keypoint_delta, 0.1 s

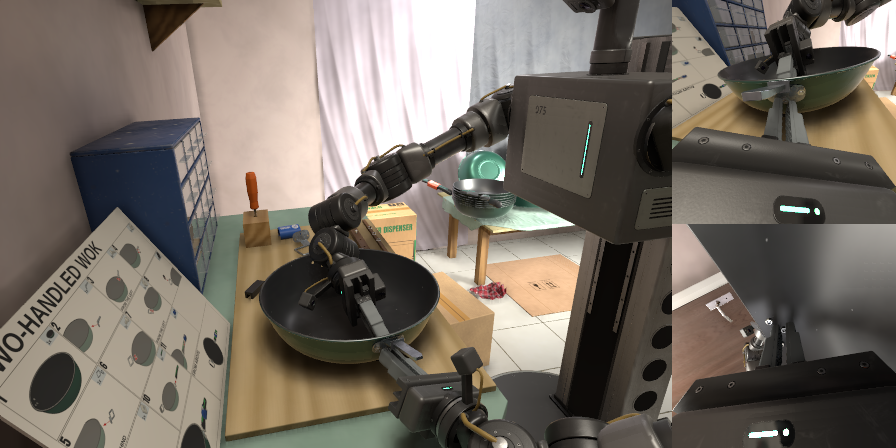R 53 400 529, 35 32 -88, 5 93 36, 8. L 63 414 500, -49 1 87, 82 36 45, 7. Base. Camera 475, -2 36 93, 100 5 0

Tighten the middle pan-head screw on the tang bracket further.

R500500499501507503500494498 L503501503486497492500497498 B500500500
